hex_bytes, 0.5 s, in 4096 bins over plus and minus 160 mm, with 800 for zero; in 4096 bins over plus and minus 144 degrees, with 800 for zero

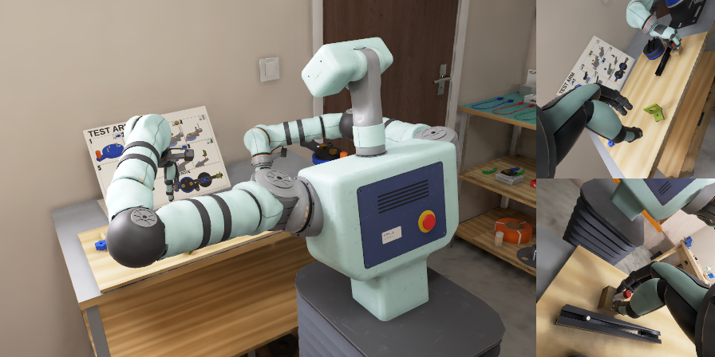R -23 641 1244, 0 100 0, 17 0 -98, 12, tips 13 26 104, 20 51 105, 5 51 105. L -249 462 984, 0 100 0, 8 0 -100, 32, tips 12 -17 105, 20 -62 106, 6 -62 105. Base. Camera 692, -2 41 91, 100 5 0

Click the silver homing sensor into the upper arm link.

7FC802732800800800FFF8028328008007E28018007E180180080080080080080097C800800800800800800800800800800800800
